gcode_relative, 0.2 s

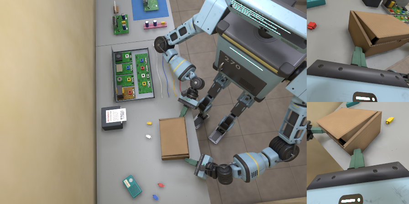R 389 -89 48, 82 24 -52, 18 -97 -16, 0. L 547 102 46, 27 -80 -53, -93 -37 9, 0. Base. Camera 770 141 1222, -26 -32 -91, -72 69 -4

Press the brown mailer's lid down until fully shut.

T1 G91 G1 X-2.0 Y1.5 Z-6.4 A-1.6 B-1.9 C-0.4 S0.0
T2 G91 G1 X-1.1 Y1.8 Z-6.7 A-1.8 B-1.7 C-0.3 S0.0
